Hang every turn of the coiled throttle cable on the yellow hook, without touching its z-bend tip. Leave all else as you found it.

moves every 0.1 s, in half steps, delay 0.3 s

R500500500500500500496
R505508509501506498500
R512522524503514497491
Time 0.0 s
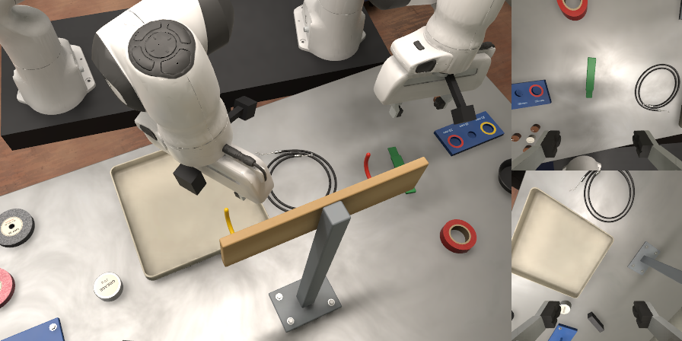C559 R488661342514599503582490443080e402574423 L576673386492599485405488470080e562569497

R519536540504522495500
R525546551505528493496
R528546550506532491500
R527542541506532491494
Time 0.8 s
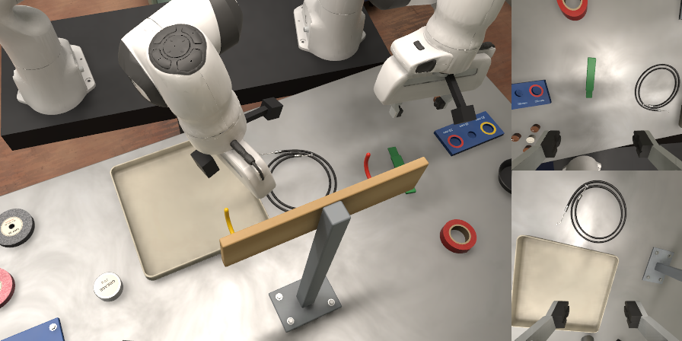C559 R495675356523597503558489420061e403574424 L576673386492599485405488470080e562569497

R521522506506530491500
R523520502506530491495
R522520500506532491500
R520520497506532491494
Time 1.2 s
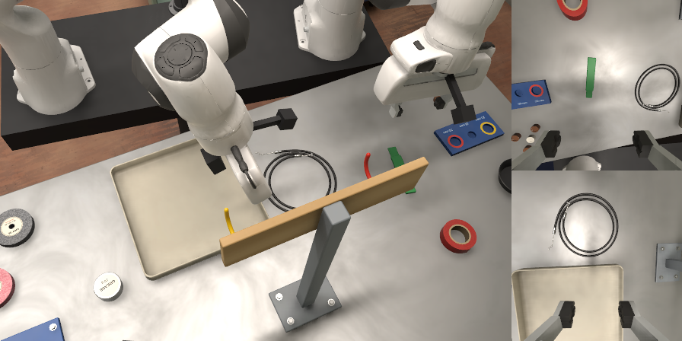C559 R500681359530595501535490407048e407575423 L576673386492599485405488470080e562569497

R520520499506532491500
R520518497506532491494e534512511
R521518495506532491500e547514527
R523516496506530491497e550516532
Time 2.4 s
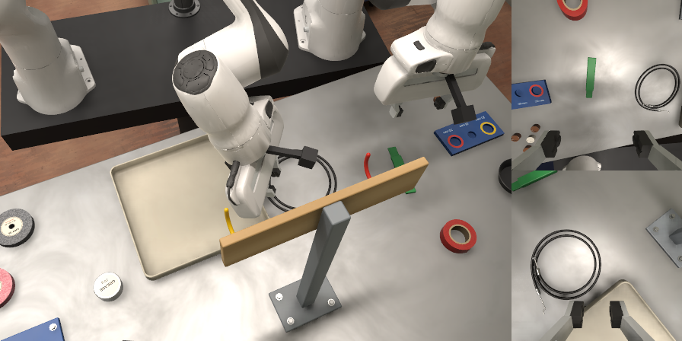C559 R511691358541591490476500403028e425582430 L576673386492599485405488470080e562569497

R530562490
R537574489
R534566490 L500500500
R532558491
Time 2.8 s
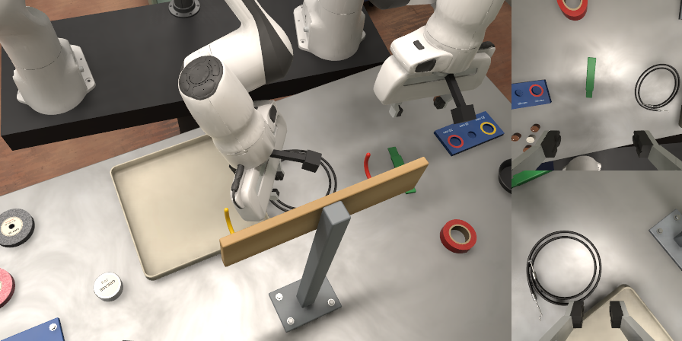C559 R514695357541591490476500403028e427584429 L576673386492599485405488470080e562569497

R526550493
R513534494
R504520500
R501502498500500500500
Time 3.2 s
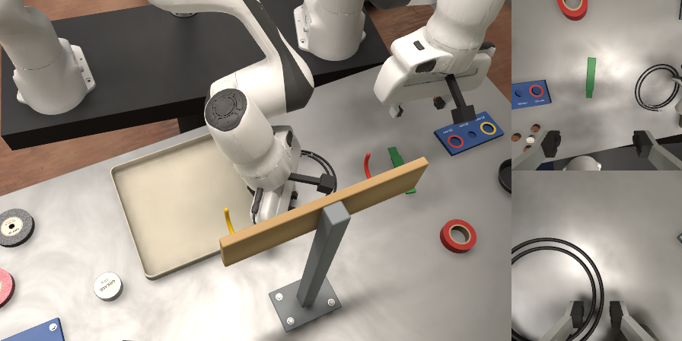C559 R521710355541591490476500403028e438595425 L576673386492599485405488470080e562569497

hold
hold
hold
R500500500
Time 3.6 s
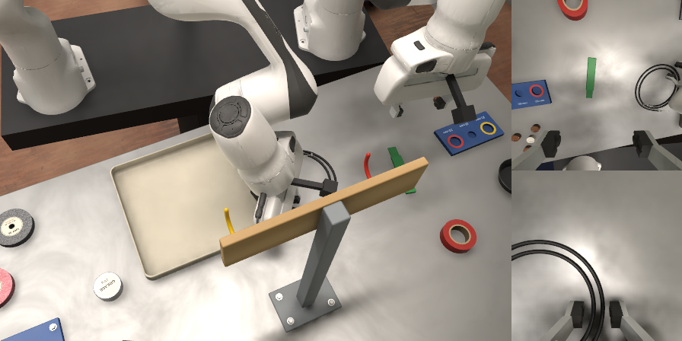C559 R522712355541591491476500403028e440598424 L576673386492599485405488470080e562569497

hold
R500502500
R500506500
R500508500
R500500500
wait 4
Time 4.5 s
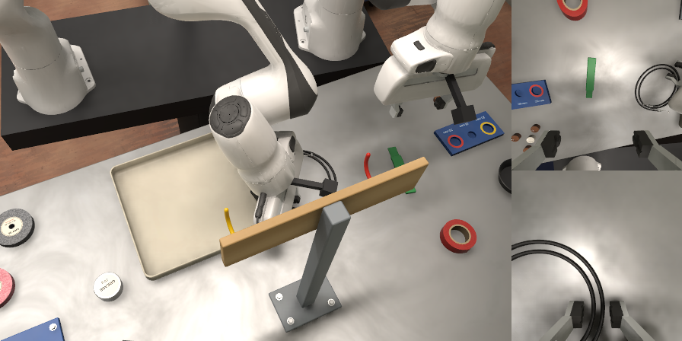C559 R522712355541591490476500403028e440598424 L576673386492599485405488470080e562569497

hold
R500500500500500500472
hold
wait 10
R500482506496500499500
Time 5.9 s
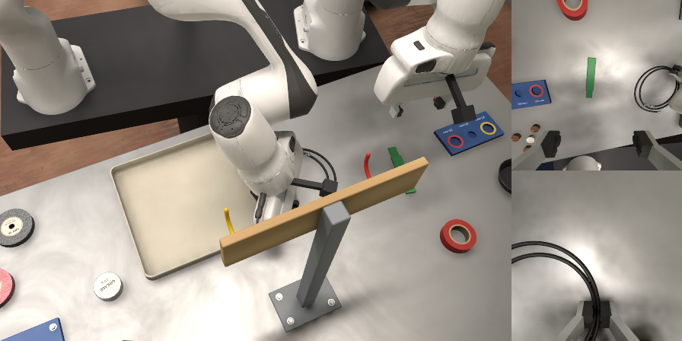C559 R522712355541591491476500403007e440598424 L576673386492599485405488470080e562569497

R499462513494498498500
R502444518493496497500
R499436519491494496500
R495428519487492495500
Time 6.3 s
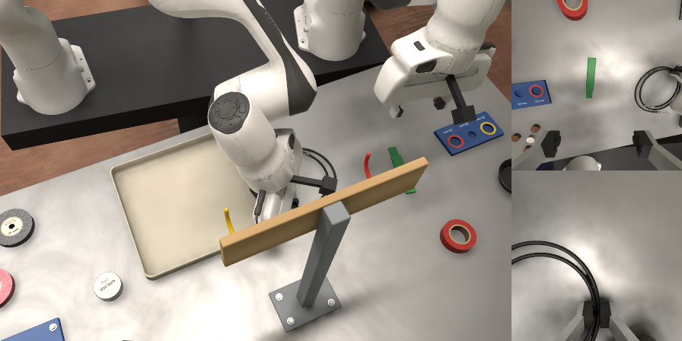C559 R522709356542590489477499403007e440597424 L576673386492599485405488470080e562569497

R489424517484492496500
R483418511479490494500
R478412506475486492500
R473414498473486492500
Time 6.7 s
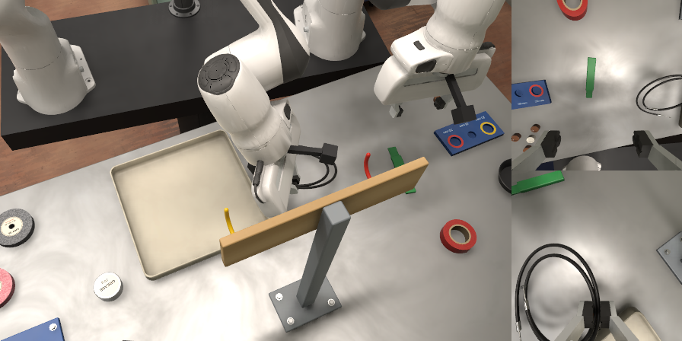C559 R521694360546587483482491402007e432588429 L576673386492599485405488470080e562569497

R469418490473486492500
R463424479473486492500
R458430471473486492500
R459440467475488492500
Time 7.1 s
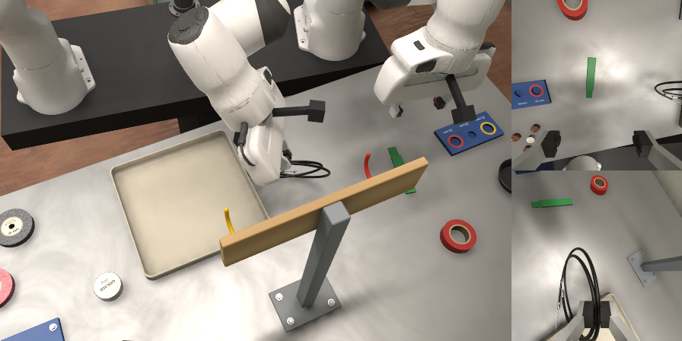C559 R516675360554580472491473404007e419579433 L576673386492599485405488470080e562569497

R460448465479490494500
R459452462479488494500
R453450456477488493500
R452446451477488493500
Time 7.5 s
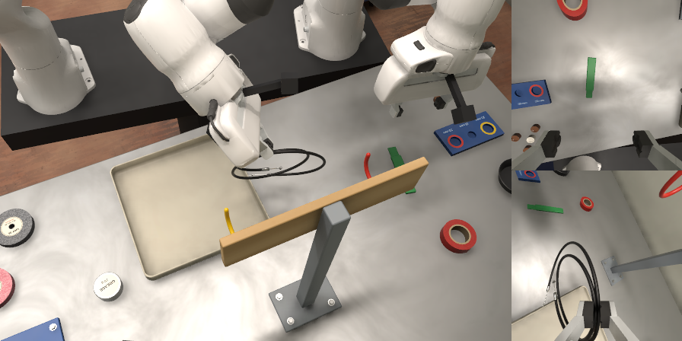C559 R507659354562569463498454411007e408573432 L576673386492599485405488470080e562569497

R447446449477486493500
R444440446474486490500
R444436446474486490500
R447440449476486491500
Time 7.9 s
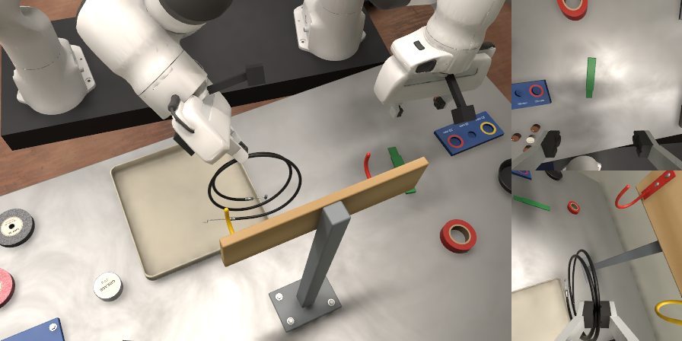C559 R497648344570558458504439421007e399571433 L576673386492599485405488470080e562569497

R456448459478488491500
R466460467483492493500
R485480483491496496500
hold
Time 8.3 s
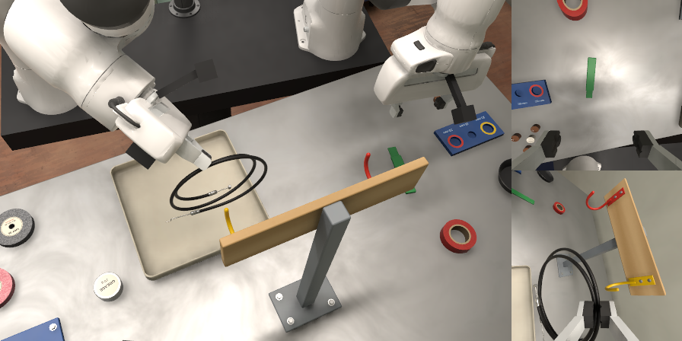C559 R485634333578544456506424435007e389569435 L576673386492599485405488470080e562569497

R502500501
R500500500
hold
hold
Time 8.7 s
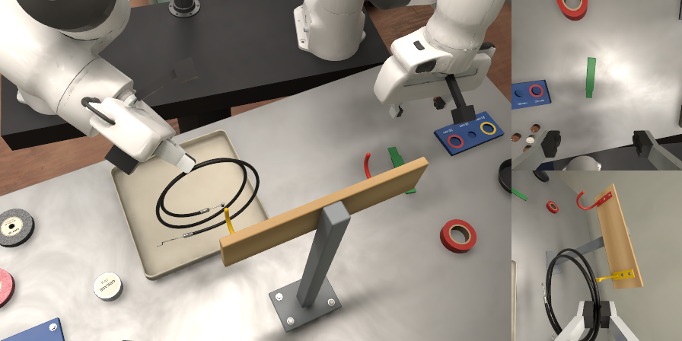C559 R482631330581540456507420440007e386569436 L576673386492599485405488470080e562569497

hold
hold
hold
hold
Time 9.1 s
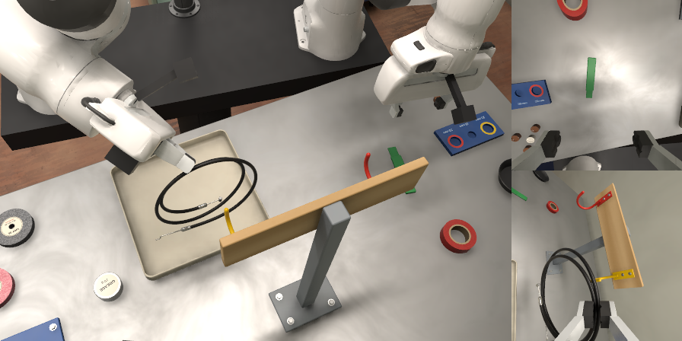C559 R482631330580540456507420440007e386569436 L576673386492599485405488470080e562569497

hold
R506502485
R513504466500502500500
R521506452
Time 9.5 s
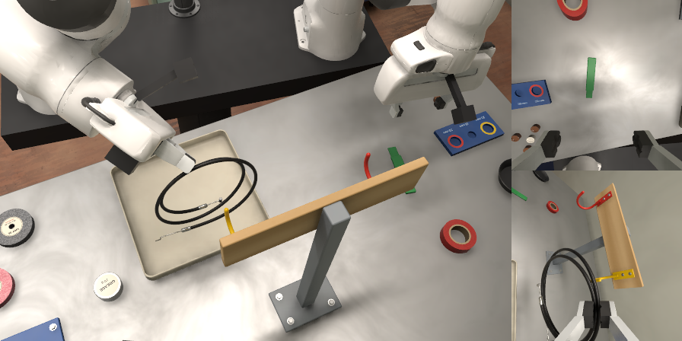C559 R482631330580540456507420440007e386569436 L576673386492599485405488470080e562569497

R522504444
R524506439498502499500
R523510440
R517520457
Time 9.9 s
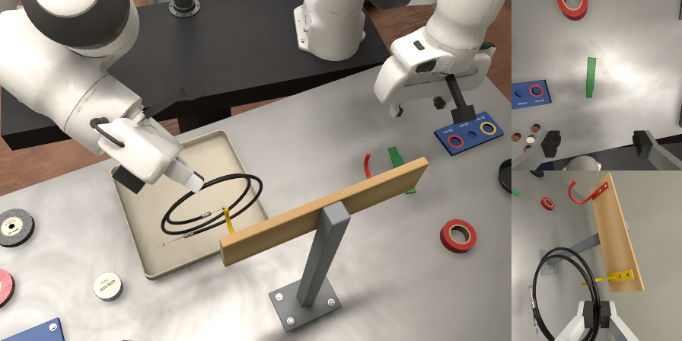C559 R486632322580541456507421439007e391570432 L576673386492599485405488470080e562569497

R508532473499502497500
R503540488
R501540496
R500536500
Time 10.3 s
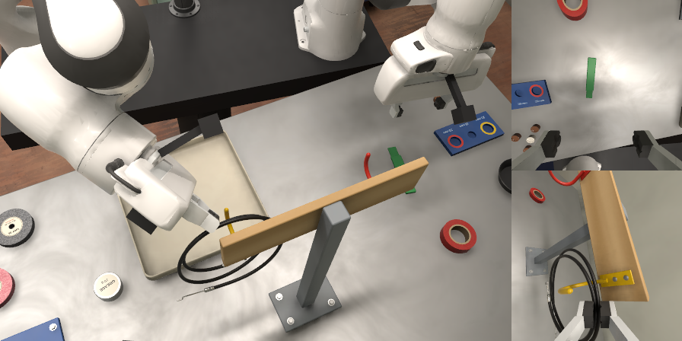C559 R490636311580540455506421439007e400573424 L576673386492599485405488470080e562569497

R500528500
R500514500
hold
hold
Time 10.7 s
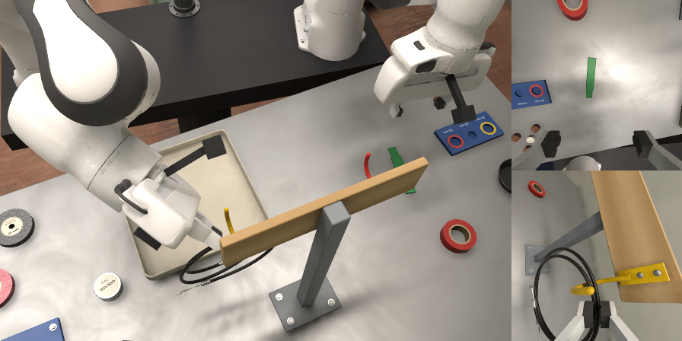C559 R491644310580540454505420440007e404575421 L576673386492599485405488470080e562569497

hold
hold
R500500500500500500523
hold
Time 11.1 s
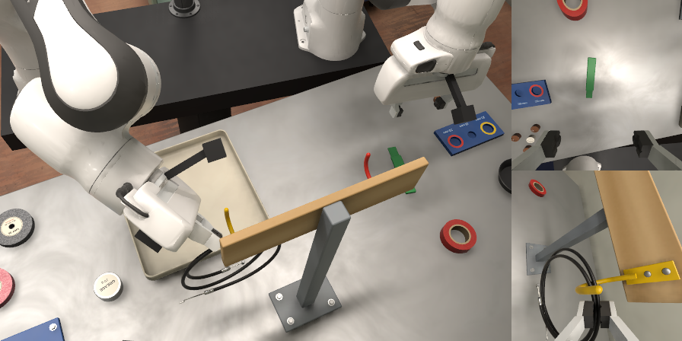C559 R491645310580540455505421439007e405575420 L576673386492599485405488470080e562569497

hold
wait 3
R489496506
R472490517
R453482527500500500507
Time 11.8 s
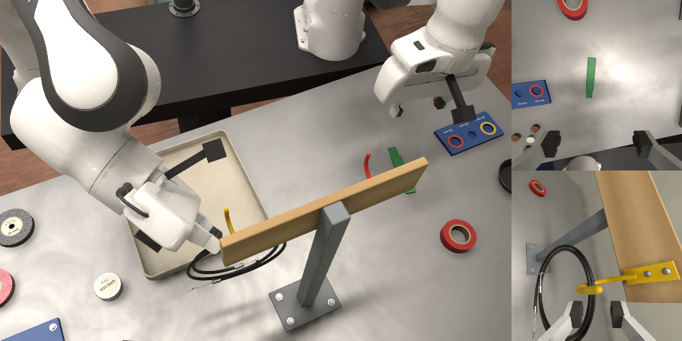C559 R491645310580540455505421440030e405575420 L576673386492599485405488470080e562569497

R439476536
R427470544500500500527
R419462548
R425464544501500503522
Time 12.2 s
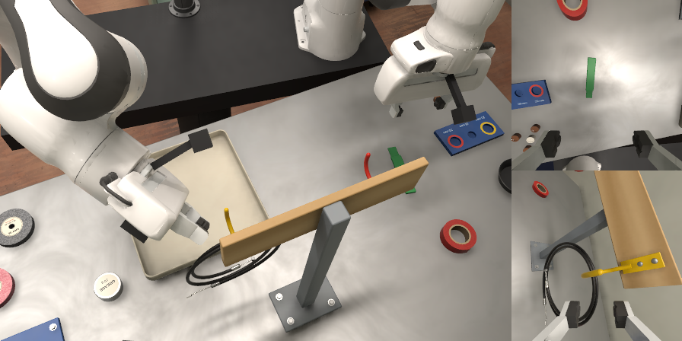C559 R485643313580539454505420440037e399573424 L576673386492599485405488470080e562569497

R439470536
R461482523
R482492508
R497500501
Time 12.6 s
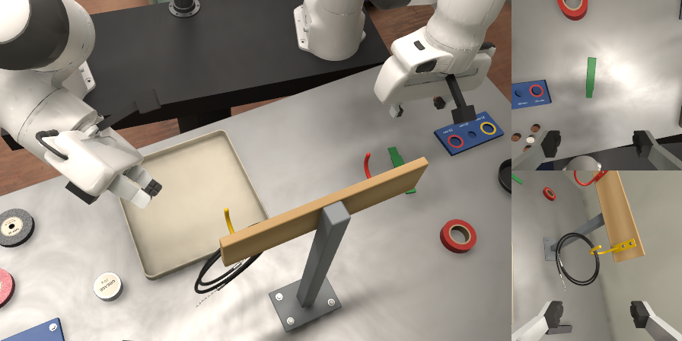C559 R468635323580539454505420440080e383568436 L576673386492599485405488470080e562569497

hold
R500500500
hold
hold
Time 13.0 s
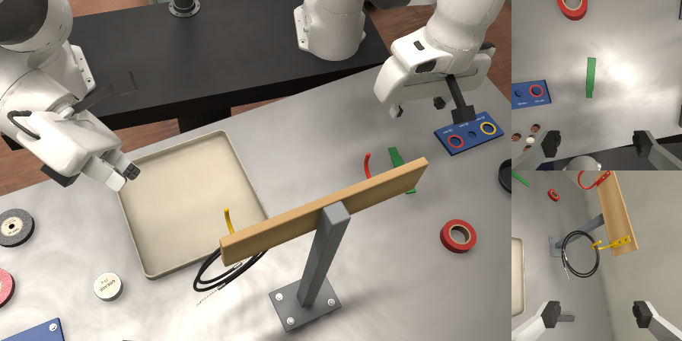C559 R463633326579540454506420440080e377568440 L576673386492599485405488470080e562569497

hold
hold
hold
hold
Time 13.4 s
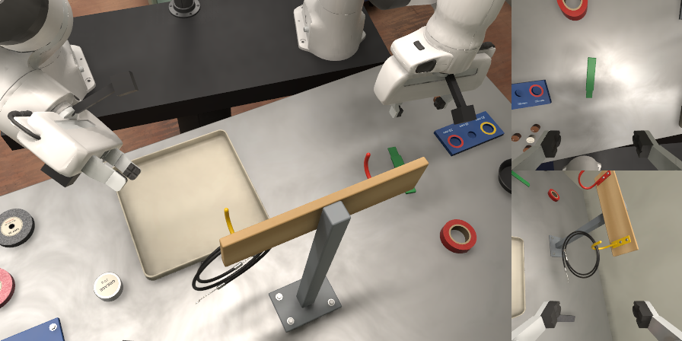C559 R463633326579540454506420440080e377568440 L576673386492599485405488470080e562569497

hold
hold
hold
hold
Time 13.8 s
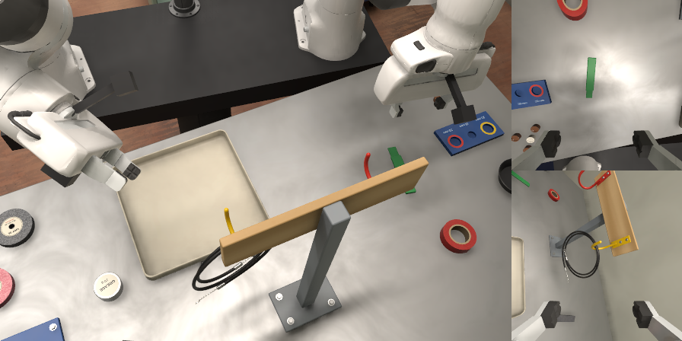C559 R463633326579540454506420440080e377568440 L576673386492599485405488470080e562569497

done
